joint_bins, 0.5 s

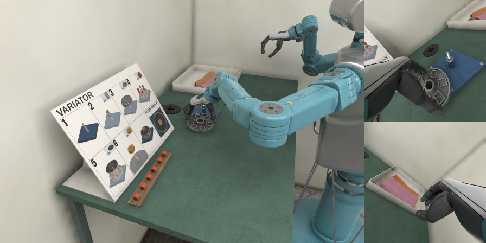R joints 72 30 -26 135 36 -112 42, 533 -170 204, 34 5 -94, 93 15 35, 24, tips 15 27 124, 21 66 125, 4 66 125. L joints 84 81 -70 121 61 -60 63, 536 353 50, 4 -20 -98, -97 -23 0, 96, tips 16 11 123, 21 -104 125, 4 -105 125. Torso joints 160. Base. Camera -22 1084 565, 58 -64 -50, -74 -67 0

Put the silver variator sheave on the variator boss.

128 128 128 128 128 128 128 65 128 128 128 128 128 128 128 128 128 127 121 129 132 122 105 159 255 128 128 128 128 128 128 128 128 128 128 128 128 128
